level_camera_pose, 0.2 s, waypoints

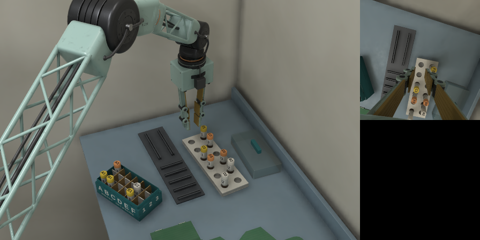R 11 1040 1275, -1 100 -2, 87 2 49, 32. Base. Camera 1165, -2 63 78, 100 3 0
R503760569499600498587502549032 B500500500

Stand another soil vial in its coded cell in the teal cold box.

R511762574500600500589500545032
